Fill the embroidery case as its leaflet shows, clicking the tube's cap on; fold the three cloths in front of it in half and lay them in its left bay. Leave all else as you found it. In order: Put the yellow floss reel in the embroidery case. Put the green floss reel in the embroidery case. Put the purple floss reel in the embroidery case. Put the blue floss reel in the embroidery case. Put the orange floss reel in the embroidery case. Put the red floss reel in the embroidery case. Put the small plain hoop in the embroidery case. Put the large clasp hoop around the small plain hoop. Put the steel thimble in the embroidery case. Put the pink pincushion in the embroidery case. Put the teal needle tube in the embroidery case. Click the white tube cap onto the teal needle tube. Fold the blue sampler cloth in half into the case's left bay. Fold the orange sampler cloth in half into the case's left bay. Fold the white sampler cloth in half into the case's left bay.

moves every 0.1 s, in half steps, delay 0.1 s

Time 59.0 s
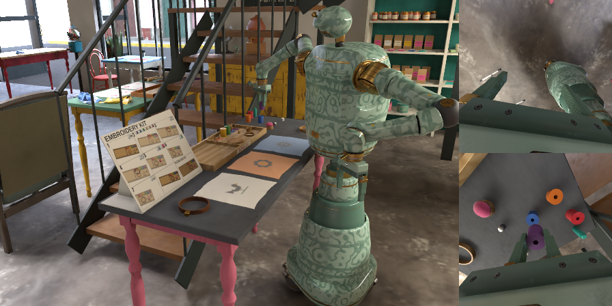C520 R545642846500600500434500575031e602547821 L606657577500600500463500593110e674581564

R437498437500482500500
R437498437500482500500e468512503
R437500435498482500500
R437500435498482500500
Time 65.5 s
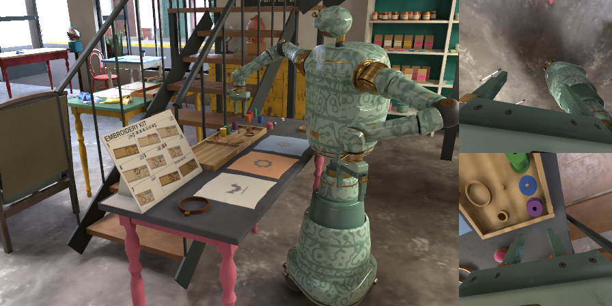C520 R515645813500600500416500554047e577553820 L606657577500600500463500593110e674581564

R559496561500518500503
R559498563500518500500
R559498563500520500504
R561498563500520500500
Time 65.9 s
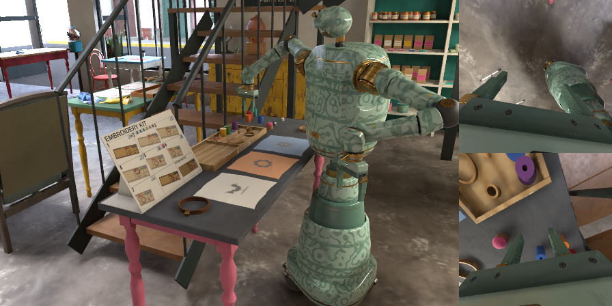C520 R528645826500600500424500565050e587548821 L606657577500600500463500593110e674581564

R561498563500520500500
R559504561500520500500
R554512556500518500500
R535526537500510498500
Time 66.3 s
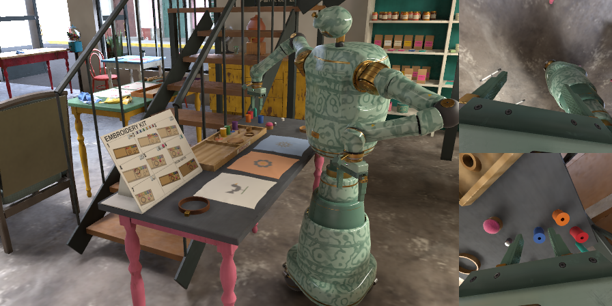C520 R540645839500600500435500576051e595545821 L606657577499600500463499593110e674581564

R515534515500504498500
R502528502
R500514500
hold
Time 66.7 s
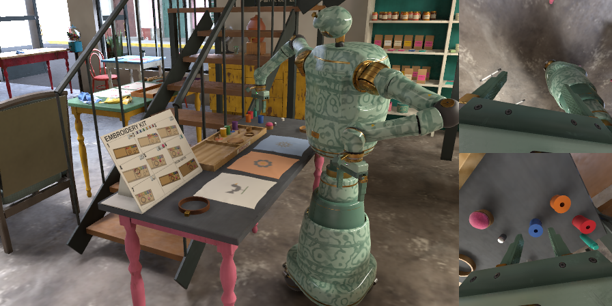C520 R545651844501600500438501579051e594548821 L605657577500600500463500593110e674581564

hold
R500500500
hold
R500502500
R500506500
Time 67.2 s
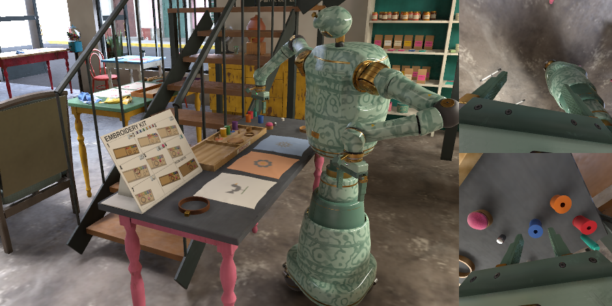C520 R545652844501600500438500579051e594548821 L606657577500600500463500593110e674581564

R502514500
R502522500
R502528500
R502530502
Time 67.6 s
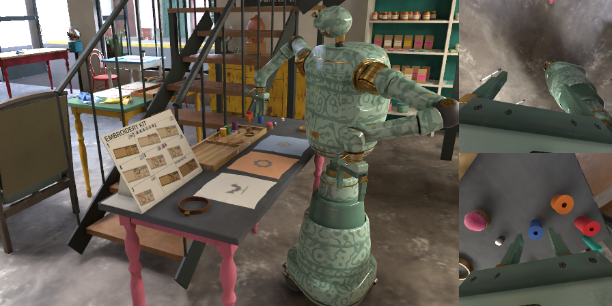C520 R545655844501600500438501579051e593550822 L606657577500600500463500593110e674581564

R502528502
R500524500500500502500
R502518500
R502510500
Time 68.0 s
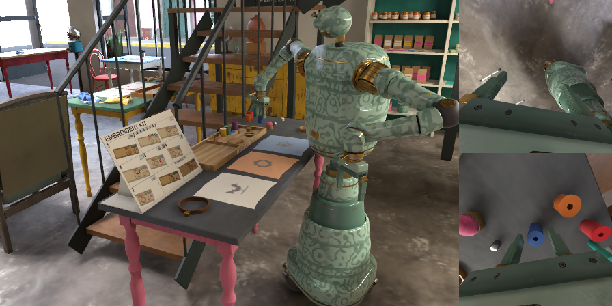C520 R545661844500600500438500579051e590553822 L606657577500600500463500593110e674581564

R502504500
hold
hold
R500500500500500500497
hold
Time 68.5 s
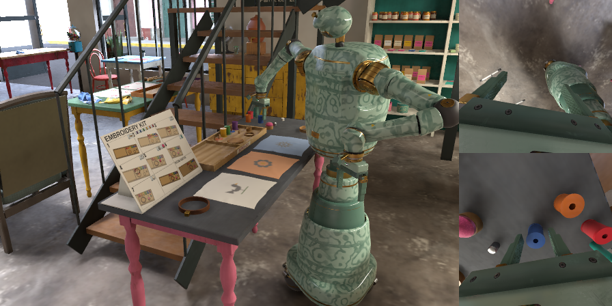C520 R545662845500600500438500579051e590554822 L606657577500600500463500593110e674581564

R500500500500500500497
hold
R500498500500500500497
hold
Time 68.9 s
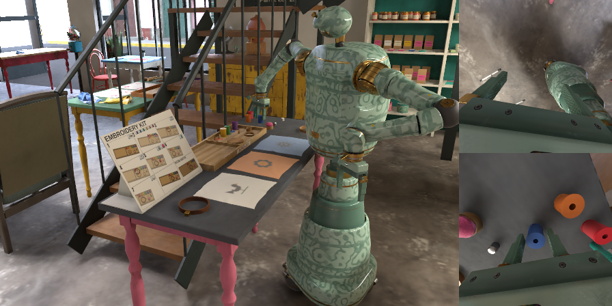C520 R545662845500600500438500579045e590554822 L606657577500600500463500593110e674581564

R500498500500500500497
R500500500
R500500500500500500497
hold
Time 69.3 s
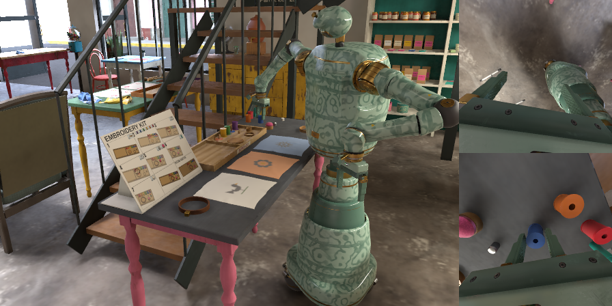C520 R545662845500600500438500579039e590554822 L606657577500600500463500593110e674581564

R500500500500500500497
hold
R500500500500500500497
hold
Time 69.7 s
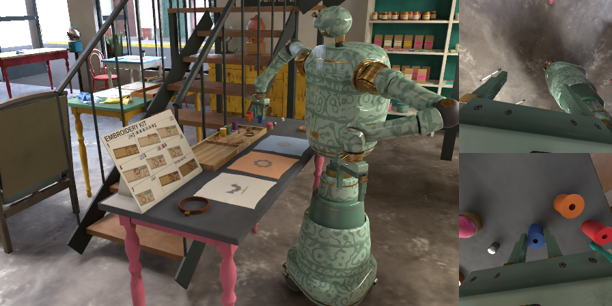C520 R545662845500600500438500579033e590554822 L606657577500600500463500593110e674581564

R500498500500500500497
hold
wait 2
R502480500e518492499
R500458500
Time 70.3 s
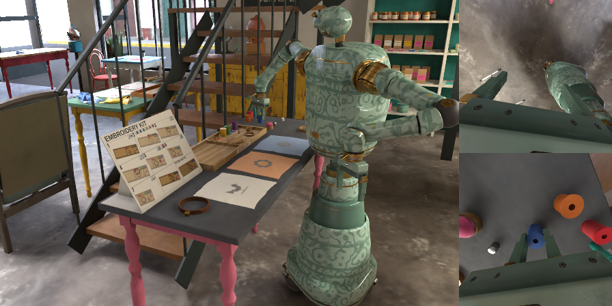C520 R545662845500600500438500579031e590554822 L606657577500600500463500593110e674581564

R500436500
R496424496
R485426483500496500500
R471438466500492500500
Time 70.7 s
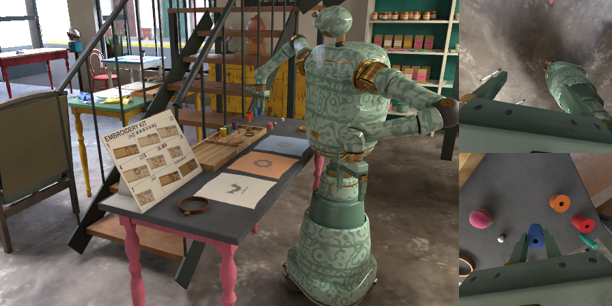C520 R545648844500600500438500579031e596548821 L606657577500600500463500593110e674581564

R458462450500488500500
R449484440500486500500
R445498435500484500500
R443500435500484500500e466516503
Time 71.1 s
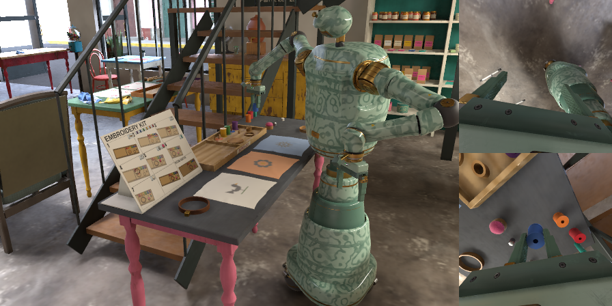C520 R535641833500600500431500573031e594543820 L606657577500600500463500593110e674581564

R443500435498484500500
R443500433498484500500
R445500435500484500500
R445500435500484500500
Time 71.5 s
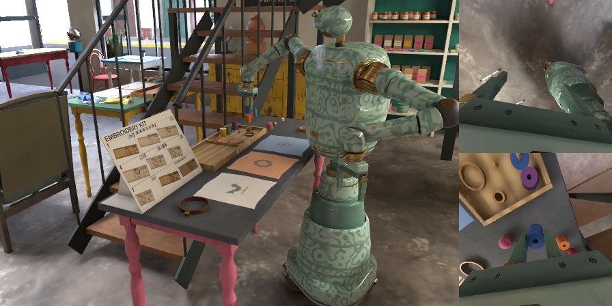C520 R524641819500600500423500564031e586547820 L606657577500600500463500593110e674581564

R443500435500484500500
R443498435500484500500
R445498435500484500500
R445500435500484502500
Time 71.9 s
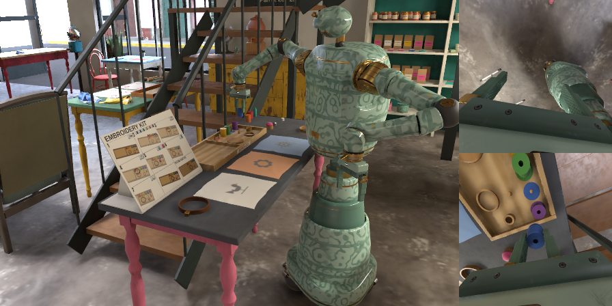C520 R512641806501600500416500555031e577552820 L606657577500600500463500593110e674581564

R445506435500484502500
R449514440498484500500
R465526461
R485532483500496500500
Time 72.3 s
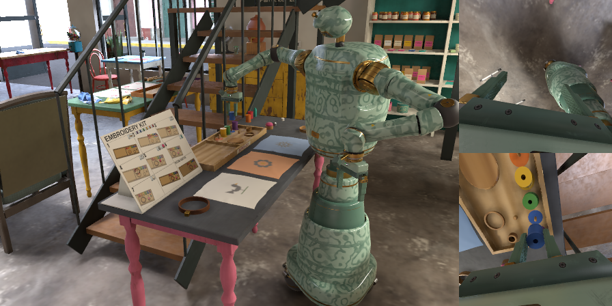C520 R501643792500600500411501545031e566561818 L606657577500600500463500593110e674581564

R498526498
R502514500
R502506500
hold
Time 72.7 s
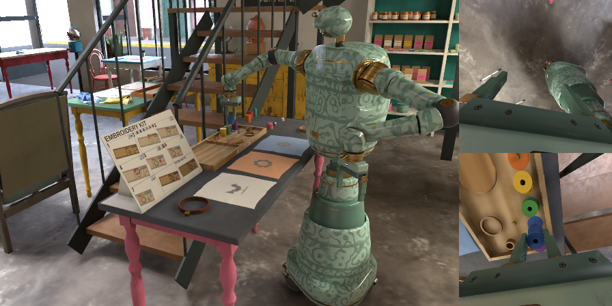C520 R500648792500600500410500544031e563564816 L606657577500600500463500593110e674581564

hold
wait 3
R500504500
R500508500
R502510502
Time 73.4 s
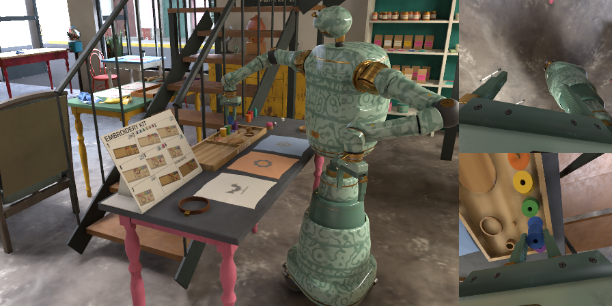C520 R500648792500600500410500544031e563564816 L606657577500600500463500593110e674581564

R502510502
R502510502
R502510500
R500510500
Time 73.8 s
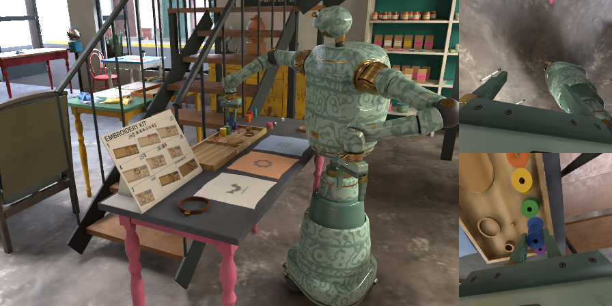C520 R501651792500600500410500544031e562565816 L606657577500600500463500593110e674581564

R500510500
R502510500
R502510500
R500510500
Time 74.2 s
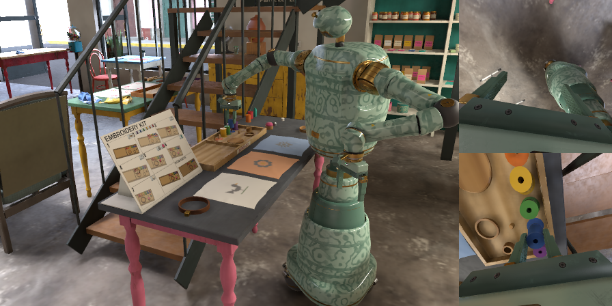C520 R501653792500600500410500544031e562566816 L605657577500600500463500593110e674581564

R500510500
R500510500
R500510500
R500510500
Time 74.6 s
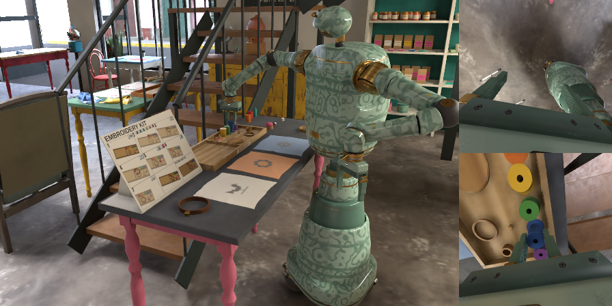C520 R501655792500600500410500544031e561567816 L605657577500600500463500593110e674581564

R500510500
R500510500
R502510500
R502510500
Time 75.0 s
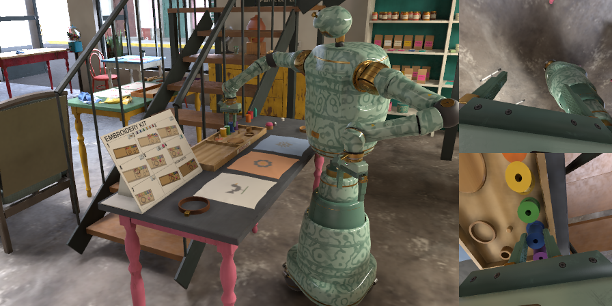C520 R501657792500600500410500544031e560568815 L606657577500600500463500593110e674581564

R500508500
R500506500
R500500500
hold
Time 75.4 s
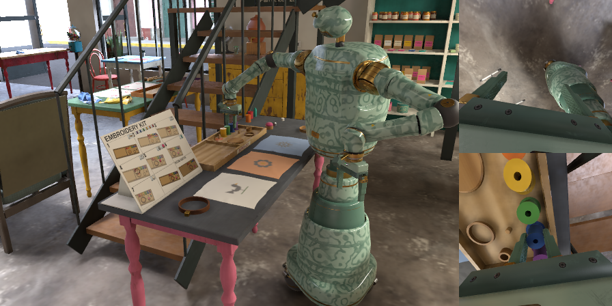C520 R501659792500600500410500544031e560569815 L606657577499600500463499593110e674581564

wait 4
R500500500500500500513
hold
hold
hold
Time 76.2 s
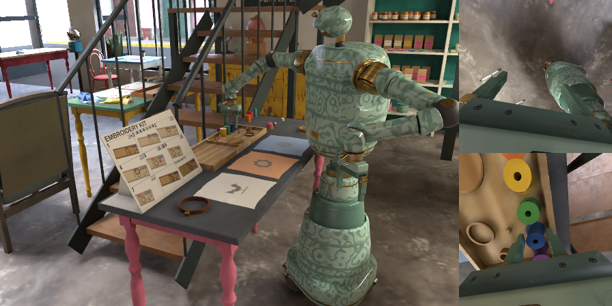C520 R501659792500600500410500544044e560569815 L606657577500600500463500593110e674581564

R500498500
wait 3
R502478500
R502456502
R511438515500504500500
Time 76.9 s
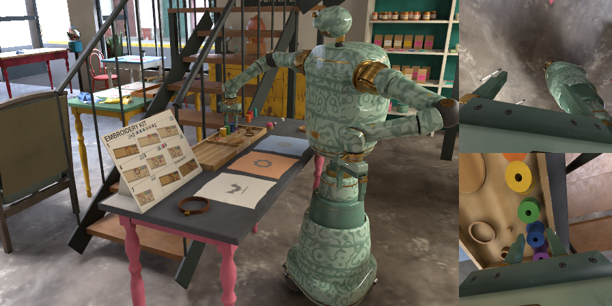C520 R501656792500600500410500544044e560568815 L605657577500600500463500593110e674581564

R522434530500508500500
R536452551500514500500
R547478566500518500500
R552492576500520500500
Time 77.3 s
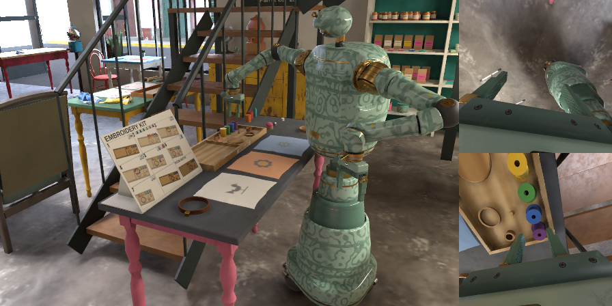C520 R505646798500600500413500549044e567559818 L606657577500600500463500593110e674581564

R554496579500520500500
R552496580500520500500
R548498580500520500503
R540498583500520500500
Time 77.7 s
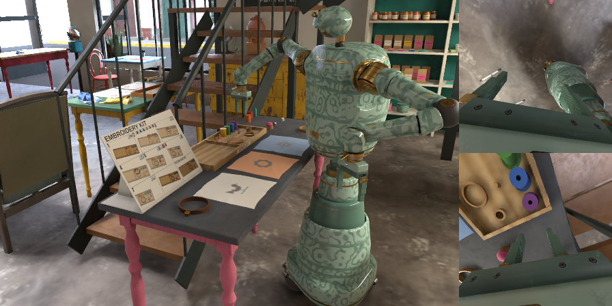C520 R515645814500600500421500561044e577550819 L606657577500600500463500593110e674581564

R533500589500520500503e524496504
R527500590500520500500
R525500590500520500503
R525504590500522500500
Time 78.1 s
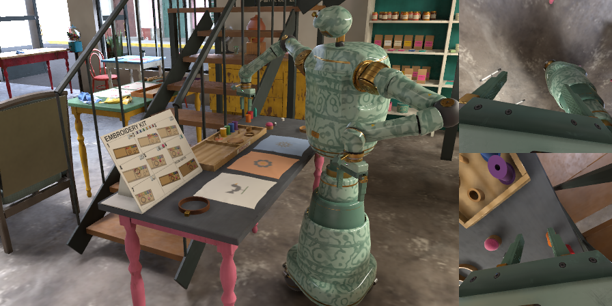C520 R523645835500600500432500574052e581548820 L606657577500600500463499593110e674581564

R523510584500522500500
R515524557502514500500
R506532529
R501528508
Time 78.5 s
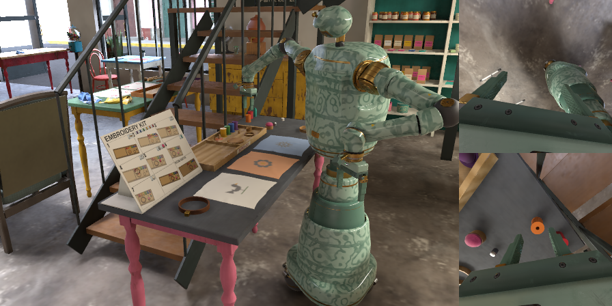C520 R527648850500600500442500581052e580551821 L606657577499600500463499593110e674581564

R500514502
R502506500
hold
R500500498
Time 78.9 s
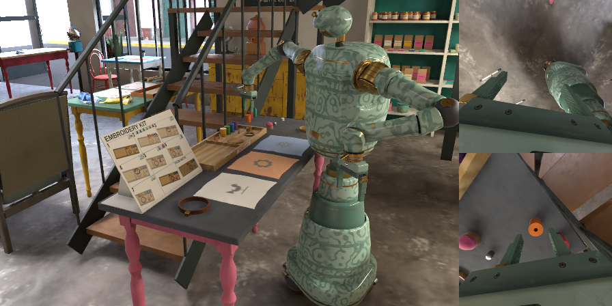C520 R527651850500600500442499581052e579554821 L606657577500600500463500593110e674581564

hold
R500500500
R500506500
R500514500
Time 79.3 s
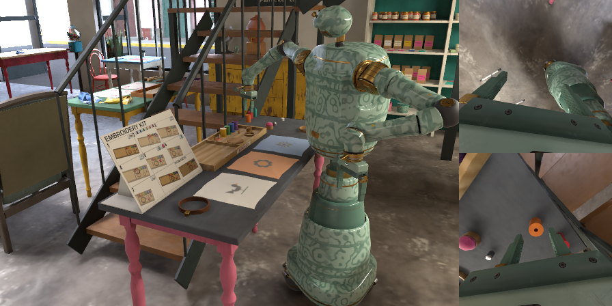C520 R527652850500600500442499581052e579554821 L606657577500600500463500593110e674581564

R500524500
R500530502500500500497
R500532502
R500530500
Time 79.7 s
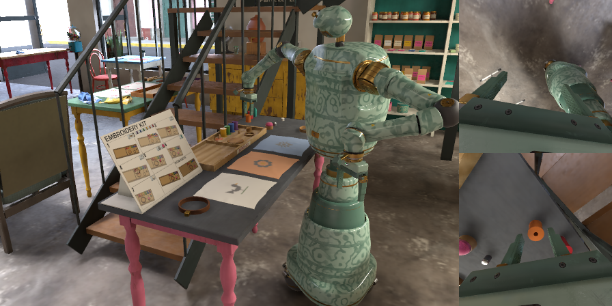C520 R527657850500600500442500581049e576556820 L606657577500600500463500593110e674581564

R500524500500500500500
R500518500
R500510502
R500506500
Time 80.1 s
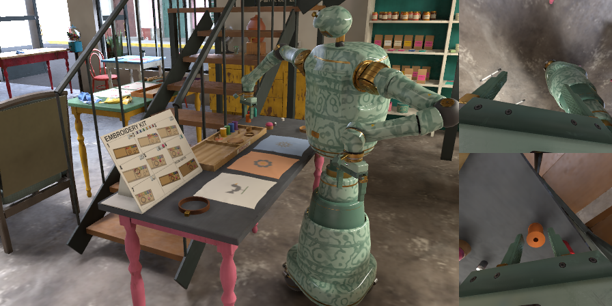C520 R527662850500600500442500581049e574559820 L606657577500600500463500593110e674581564

hold
hold
hold
R500498500500500500497
hold
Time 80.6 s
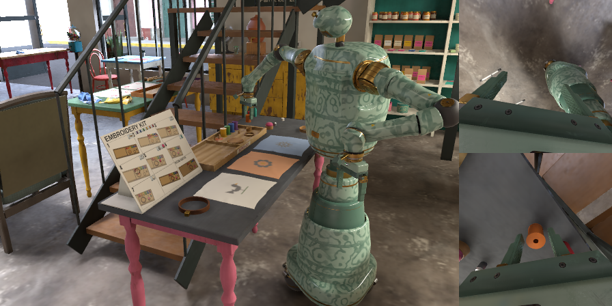C520 R527662850500600500442500581049e573560820 L606657577500600500463500593110e674581564

R500498500500500500497
hold
R500500500500500500497
hold
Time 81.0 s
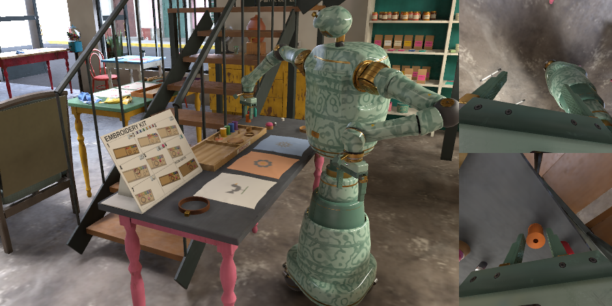C520 R527662850500600500442500581043e573560820 L606657577500600500463500593110e674581564

R500500500500500500497
hold
R500500500500500500497
hold
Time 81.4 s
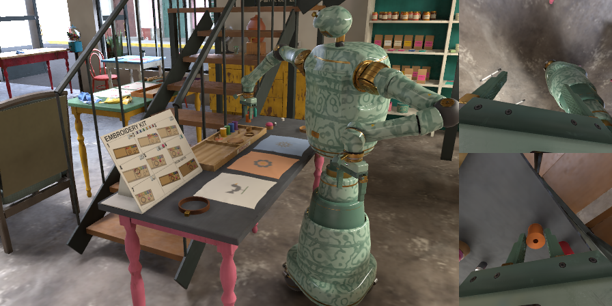C520 R527662850500600500442500581037e573560820 L606657577500600500463500593110e674581564

R502498500500500500497
R502498500
R500498500500500500497
R500500500
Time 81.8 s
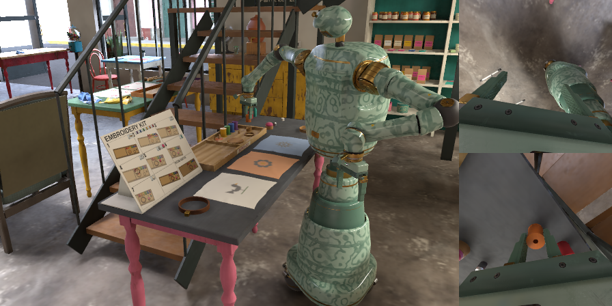C520 R527662850500600500442500581032e573560820 L606657577500600500463500593110e674581564

hold
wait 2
R500478500
R500456500
R500434498
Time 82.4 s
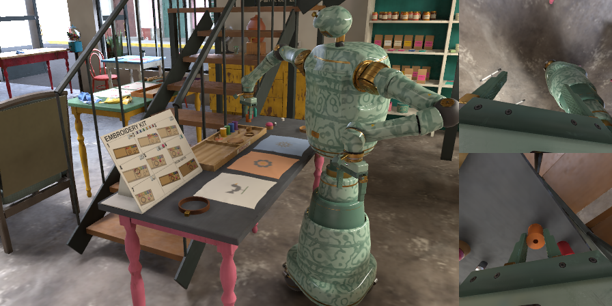C520 R527661850500600500442500581031e574559820 L605657577500600500463500593110e674581564

R498420494
R494424475500496500500
R488440451500490500500
R479466430498486500500
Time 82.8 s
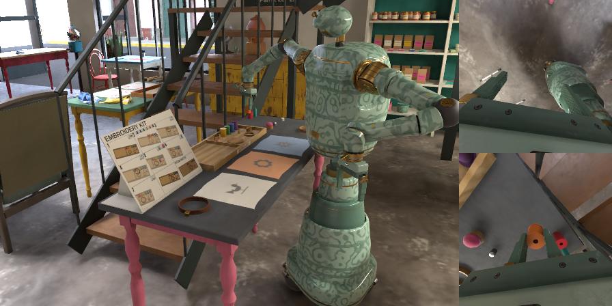C520 R526646848500600500441499581031e581551821 L606657577500600500463500593110e674581564

R476486420498486498500
R475496414498484498500
R473500414500484500500e494504500
R473500414500484500500
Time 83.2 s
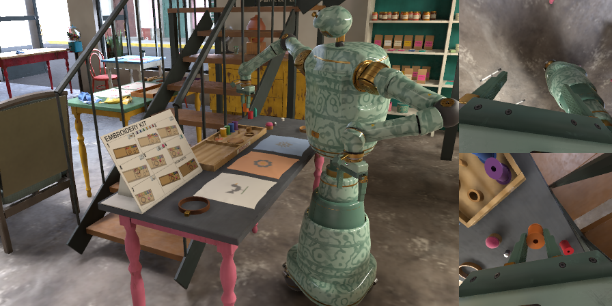C520 R522641832500600500433500574031e581546820 L606657577500600500463500593110e674581564

R471498415498484500500
R466498417498486500500
R460500419498488500500
R458500420500490500500
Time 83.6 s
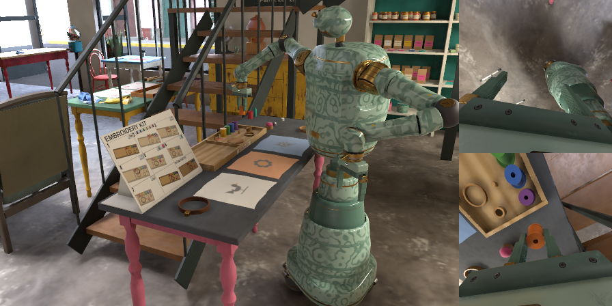C520 R516641814500600500425500566031e578549820 L606657577500600500463500593110e674581564

R458500422500488500500
R456500422500488502500
R456500422500488500500
R458500422498490500500
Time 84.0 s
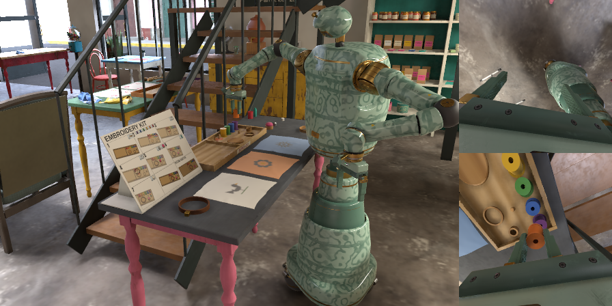C520 R508641800500600500420500560031e570555818 L606657577500600500463500593110e674581564

R456500422498490500500
R456500422500490500500
R456500422500488500500
R456500422500488502500
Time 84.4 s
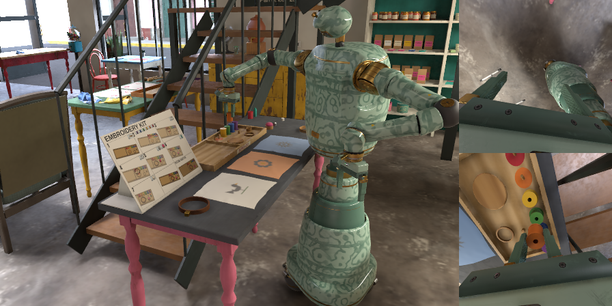C520 R499641783501600500416501554031e559567815 L606657577500600500463500593110e674581564

R458502422500488502500
R458506424500488500500
R460510429500490500500e450538454
R472522450500494500500
